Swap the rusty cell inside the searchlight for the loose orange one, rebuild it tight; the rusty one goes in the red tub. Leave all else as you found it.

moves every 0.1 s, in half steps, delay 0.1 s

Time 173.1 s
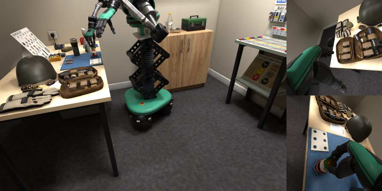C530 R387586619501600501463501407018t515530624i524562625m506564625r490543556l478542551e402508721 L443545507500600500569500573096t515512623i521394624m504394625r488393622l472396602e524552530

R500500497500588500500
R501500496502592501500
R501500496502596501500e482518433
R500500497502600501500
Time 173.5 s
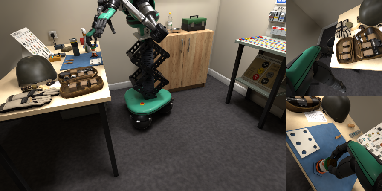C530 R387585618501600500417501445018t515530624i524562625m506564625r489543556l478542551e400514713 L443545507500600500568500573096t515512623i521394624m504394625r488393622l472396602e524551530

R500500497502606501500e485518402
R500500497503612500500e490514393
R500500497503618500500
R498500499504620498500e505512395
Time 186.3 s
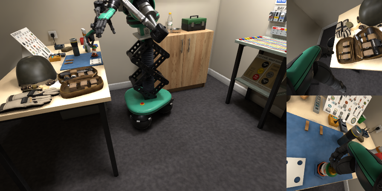C530 R385585615500600500402500521000t517548621i524555625m505552621r490543556l478542550e397514691 L443545507500600500568500573096t515512623i521394624m504394625r488393622l472396602e524551530

R494496489t498495504i500496501m501507504r500497511
R494494489t499500500i498496499m501501501r500499507l501499506
R494494492t501515493i497491495m499491496r500501499l500501499
R495492493t503527486i496485492m499484493r500500497l501500497
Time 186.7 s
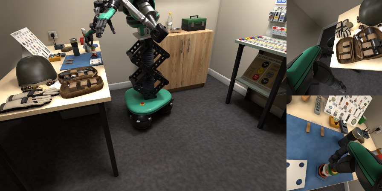C530 R383584613500600500402500521000t515545623i523552626m506554624r490541564l479539558e398514690 L443545507500600500568500573096t515512623i521394624m504394625r488393622l472396602e524551530

Rt503518493i498490495m499491497r500500497l501501497
Rt502508498i499494498m500497500r500500497l501501498
Rt500498500i500499500m499501501r500500497l500500498
R500492500500476500500r500501497l500500498
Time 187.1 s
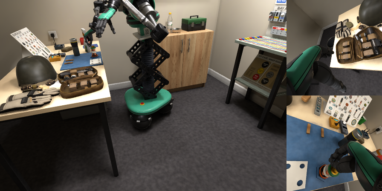C530 R383583612500600500402500521000t515546623i524553626m506553625r490541561l479540555e398514689 L443545507500600500568500573096t515512623i521394624m504394625r488393622l472396602e524551530

R500480500500436500500l500501498
R502472504500402500500t500499500i500500499m500502500r500501499l500501500e502468592
R507476514500390500500t500490502i501508501m501509501r500500502l500500502e509470604
R511484521500388500500t500480502i501516501m501516501r500497504l501499506e517480611
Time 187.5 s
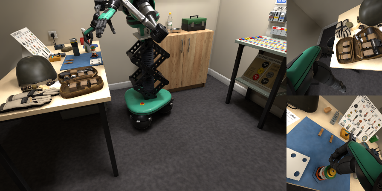C530 R383579613500600501406501465000t515542623i524554626m506556625r490541559l478540554e398509704 L443545507500600500569500573096t515512623i521394624m504394625r488393622l472396602e524552530

R516494525497388500500t500479501i500518500m500516500r500499506l500499505e524488603
R517504526497394500500m500510500l500499504e524490585
R516510525497408500500t500495500r500501503
R510510516498436499500i499502500
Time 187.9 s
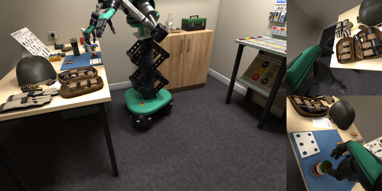C530 R387580618499600501452501412035t515522624i524572626m506572625r490540565l478539560e402507721 L444545508500600500568500573096t515512623i521394624m504394625r488393622l472396602e524551530

R502506507498468499500
hold
hold
hold
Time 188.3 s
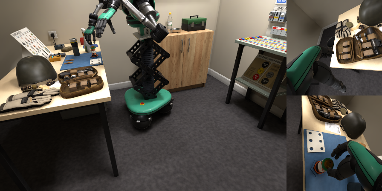C530 R387581619500600500465500406035t515522625i523572626m506572625r490540566l478539560e403507722 L443545507500600500568500573096t515512623i521394624m504394625r488393622l472396602e524551530

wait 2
R500518500
R500534500
R500530500
hold
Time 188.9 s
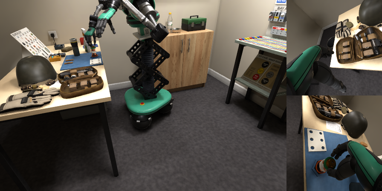C530 R387585619500600501465501406035t515522625i523572626m506572625r490540566l478539560e402510722 L443545507500600500568500573096t515512623i521394624m504394625r488393622l472396602e524551530

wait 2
R499500502i500499500m500499500
Rt500504500i500496500m500497500
Rt500506500i500494500m500495500
Rt500506500i500494500m500495500
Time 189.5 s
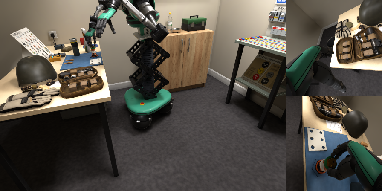C530 R387586619500600500465500406031t515524625i523570626m506570625r490540566l478539560e402510722 L443545507500600500568500573096t515512623i521394624m504394625r488393622l472396602e524551530

Rt500506500i500494500m500495500
Rt500505500i500494500m500499500
R500500500t500505500i500499500
Rt500505499i500496499m500496499
